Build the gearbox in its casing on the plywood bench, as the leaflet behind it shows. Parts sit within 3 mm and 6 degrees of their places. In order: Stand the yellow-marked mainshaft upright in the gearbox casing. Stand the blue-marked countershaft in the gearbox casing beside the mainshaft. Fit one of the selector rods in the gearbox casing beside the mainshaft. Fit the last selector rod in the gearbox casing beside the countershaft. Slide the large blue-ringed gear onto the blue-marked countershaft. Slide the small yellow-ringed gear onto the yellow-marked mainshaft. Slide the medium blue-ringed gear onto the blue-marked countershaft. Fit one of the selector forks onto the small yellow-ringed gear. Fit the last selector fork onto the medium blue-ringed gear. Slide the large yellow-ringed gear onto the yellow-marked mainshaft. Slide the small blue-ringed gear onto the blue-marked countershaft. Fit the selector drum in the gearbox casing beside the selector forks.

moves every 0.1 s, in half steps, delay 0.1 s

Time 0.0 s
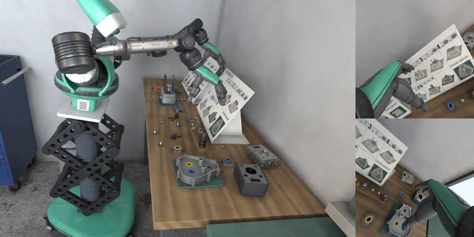C525 R533569455501600500599499511096t515488623i521606624m504606625r487607622l472604602e435530410 L549564552501600500401501489096t515512623i521394624m504394625r487393622l472396602e476554609

hold
Rm500498500
Ri498500500m500481499r500489501l500498501
Ri496500500m500456485r500458494l502476507
Ri495500500m502445462r502437467l506446496
Rm502460457r503451448l507440468
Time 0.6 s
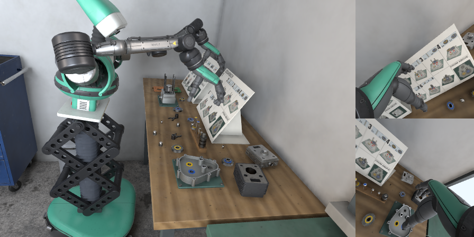C525 R533569455501600500599499511080t515488623i517606624m504560608r488561613l474575609e435530410 L549564552501600500401501489096t515512623i521394624m504394625r487393622l472396602e476554609

Ri498500500m502484470l505463455
Rm501496487l501490465
Rm500499494l500500486
Ri500499500m500500496r500500495l500501494
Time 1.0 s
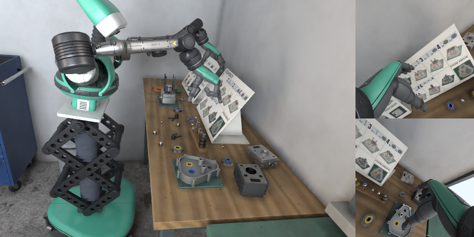C525 R533569455501600500599499511072t515488623i515605624m506543577r490540571l478538563e435530410 L549564552501600500401501489096t515512623i521394624m504394625r487393622l472396602e476554609

R500500510t500506501i500494501m500500497 L496494511
R500500529t500511501i500489501 L490488531500498500500
R500508551t500512501i500486501 L481488559
R501522572t500513500i500486500 L474494586500496500500
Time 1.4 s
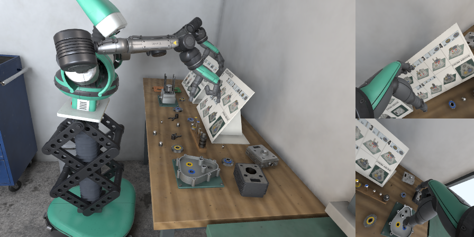C525 R533571462501600500599499511053t515500624i515591625m506543574r490540566l479539560e437526412 L546562560501600500401501488096t515512623i521394624m504394625r487393622l472396602e474554613

R501538584t500512500i500487500 L468500604
R502546588t500513500i500487500 L465504609500496502500
R502550586t500513500i500488500 L465506609500496502500e445514578
R503554584t500511500i500488500 L465508609500496502500
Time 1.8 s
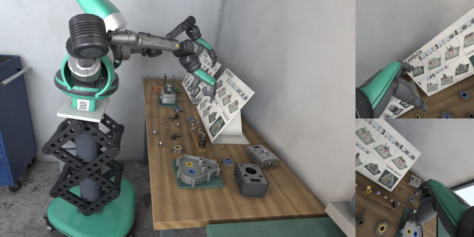C525 R534579478501600499599500511031t515514624i515576625m506543574r490540566l479539560e445518421 L540563580501600500401501485096t515512623i521394624m504394625r487393622l472396602e464558630

R501556584t500509500i500489500e555482548 L465512609500496500500
R501558584502500500500t500509500i500496500e566508538 L465514609500496500500
R501560582t500509500i500496500e572528529 L465514609500496502500
R502562578t500506499i500491498m500500499r500500499l500500499e574540528 L467514608502494502500
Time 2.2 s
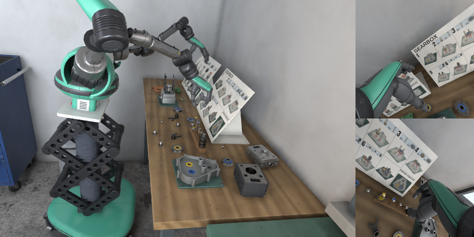C525 R534592496500600500599500511015t515525624i516568625m506543574r490540566l479539560e458518430 L532566603501600499402501482096t515512623i521394624m504394625r487393622l472396602e450561644

R503562572t502524492i504472490m500500497r500500497l500500498e572548527 L467516608
R503562566t500503499i500498499m500501500r500501500l501500500e568556527 L465518607500496500500
R501554553t501516495i501490496m500500499r500501499l501500499e554548526 L465520607500496500500
R499542535t499490503i497514504m500500502r500500502l500500501e534530521 L465520607500494500500
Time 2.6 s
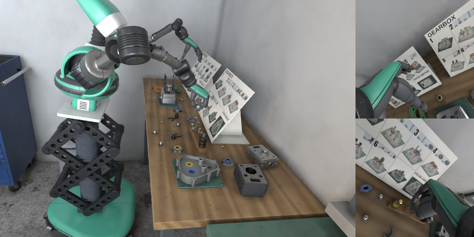C525 R535605511500600500599500511000t516538621i517554622m506544573r490541565l479539559e472528436 L525569626501600500402501479096t515512623i521394624m504394625r487393622l472396602e433563652

R499524516t499491503i498511504l500500501 L465524607
R499510504r500500501 L463524607500496500500
R500502500 L464526603500496500500
Ri500501500 L467530599500494500500
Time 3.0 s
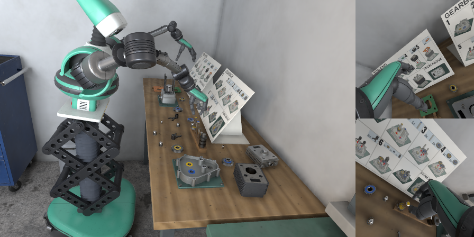C525 R535608513500600500599500511010t515529624i515564626m506544575r490540566l479539560e474529438 L517575649500600500403500476096t515512623i521394624m504394625r487393622l472396602e418562656

L475532581
L482528556
L491520531
L496508511500498500500
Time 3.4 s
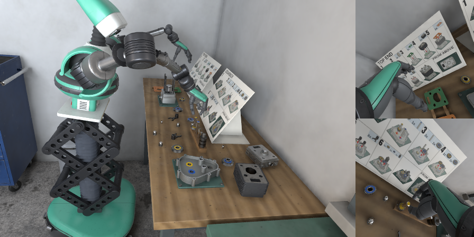C525 R535608513500600500599500511010t515529624i515565625m506544575r490540566l479539560e474529438 L513581662500600500403500475096t515512623i521394624m504394625r487393622l472396602e410560657

hold
hold
hold
hold
R498512502
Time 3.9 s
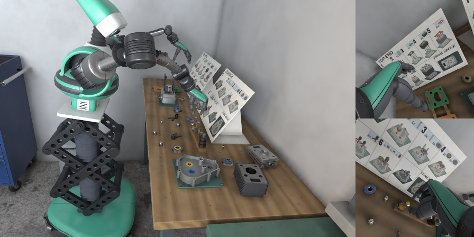C525 R535608513500600500599500511010t515529624i515565625m506544575r490540566l479539560e474529438 L513581662500600500403500474096t515512623i521394624m504394625r487393622l472396602e410560657

R498526502500502500500
R498534502 L500500500
R500534502
R500532500
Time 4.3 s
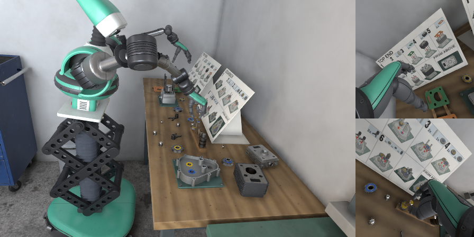C525 R534616513500600500599500510010t515529624i515565625m506544575r490540566l479539560e476531439 L513581662500600500403500474096t515512623i521394624m504394625r487393622l472396602e410560657

R498526500
R498516500
hold
hold
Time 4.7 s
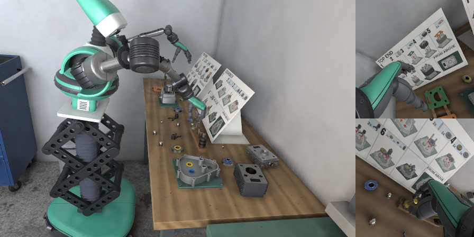C525 R534618513500600500599500510010t515529624i515565625m506544575r490540566l479539560e478533440 L513581662500600500403500474096t515512623i521394624m504394625r487393622l472396602e410560657

Rt500503500i500497500
Rt500506500i500495500
Ri500495500
Rt500505500i501494500
Rt500501500i500499500
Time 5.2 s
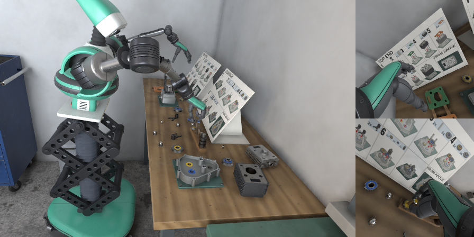C525 R534618513500600500599500510004t515533625i515560626m506544574r490540566l479539560e478533440 L513581662500600500403500474096t515512623i521394624m504394625r487393622l472396602e410560657

Rt501504498i501495498m500500499r500500499l500500499
Rt501509497i501491497m500500497r500500497l500500497
Rt501510497i501490497
R500496500t501510497m500500497r500500497l501500497
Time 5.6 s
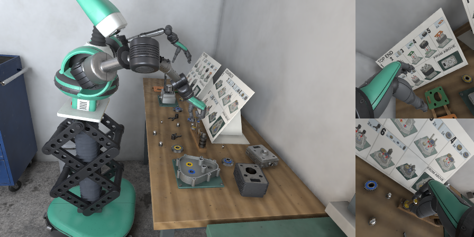C525 R534618513500600500599500510002t515534624i516559625m506544573r490540564l479539558e478533440 L513581662500600500403500474096t515512623i521394624m504394625r487393622l472396602e410560657

R500480500m500500497r500500497
R500460498t501510497m500500497l501501498
R500440492m500500497r500500497l500501498
R496428481
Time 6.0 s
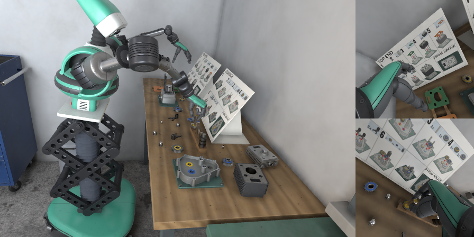C525 R534613513500600500599500510002t515534624i516559626m506544569r491540561l479540555e475530438 L513581662500600500403500474096t515512623i521394624m504394625r487393622l472396602e410560657

R495416466i502491497m500500497r499500497l500500498
R494414450500500502500
R490438429m500500497r500501498l500501498e448508436
R488472412
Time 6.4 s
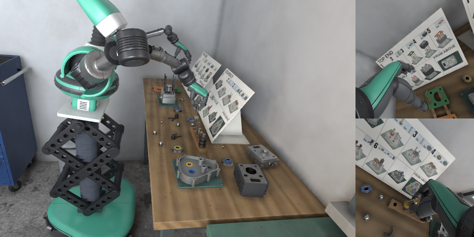C525 R533596505500600500599500510002t515534624i516558626m507544566r490540558l479540553e465527428 L513581662500600500403500474096t515512623i521394624m504394625r487393622l472396602e410560657

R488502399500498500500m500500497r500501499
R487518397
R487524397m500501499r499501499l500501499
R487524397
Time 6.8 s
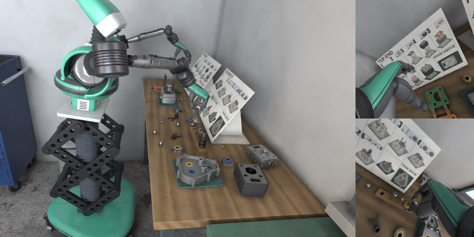C525 R531597483500600500599500511002t515534624i517558626m507544563r490541557l478541551e451539412 L513581662500600500403500474096t515512623i521394624m504394625r487393622l472396602e410560657

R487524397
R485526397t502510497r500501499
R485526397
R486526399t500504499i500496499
